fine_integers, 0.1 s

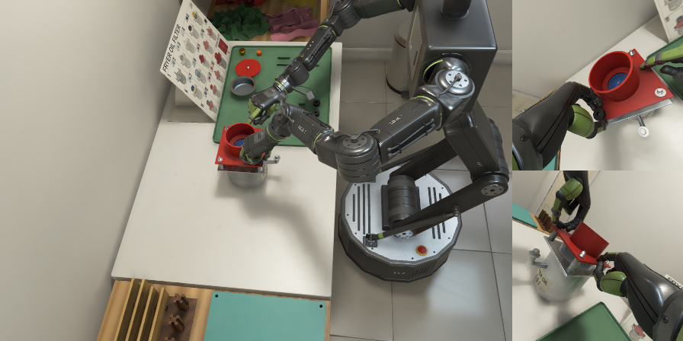R 570 66 875, 41 41 -81, 58 57 58, 0, tips 33 78 94, 29 109 122, 6 40 64, -10 38 58, -22 38 55. L 535 238 924, 0 1 -100, -99 -14 0, 26, tips 17 -28 124, 23 -69 125, 6 -68 125, -9 -40 63, -21 -39 56. Base. Camera 331 1073 2087, 15 -56 -82, -99 -12 -9
57006,6644,87537,10803,25715,8306,0,3308,7791,9412,2863,10906,12175,553,4042,6430,-996,3753,5849,-2227,3787,5455,53525,23786,92418,-23698,20552,140,2551,1696,-2812,12396,2330,-6900,12478,563,-6827,12453,-937,-3997,6292,-2099,-3909,5645,0,0,0

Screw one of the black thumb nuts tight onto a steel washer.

56998,6504,86968,10867,25801,8054,0,3370,7775,9416,2759,10023,12429,552,3973,6449,-999,3755,5912,-2206,3793,5448,53556,23824,92373,-23738,20531,131,2384,1700,-2905,12369,2329,-6859,12577,550,-6690,12453,-949,-4026,6349,-2069,-3906,5649,1,-2,3
